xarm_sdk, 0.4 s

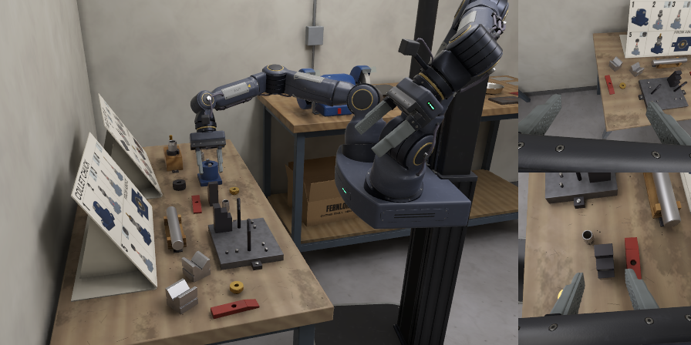R 585 -63 953, -9 53 -84, 98 17 0, 52. L 260 527 1262, 73 0 -68, 0 -100 0, 110. Base. Camera 510 1313 1542, -5 -91 -40, -100 6 0
right.set_servo_cartesian([584.5, -63.1, 953.0, -179.9, -32.7, 100.0])
right.set_gripper_position(401)
left.set_servo_cartesian([260.5, 526.8, 1262.2, 180.0, -47.0, -0.2])
left.set_gripper_position(850)
base.move(0.0, 0.0, 0.0)

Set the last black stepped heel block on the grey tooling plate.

right.set_servo_cartesian([584.3, -59.1, 947.8, -179.9, -32.7, 100.0])
left.set_servo_cartesian([260.1, 526.8, 1263.1, 179.9, -47.0, -0.1])
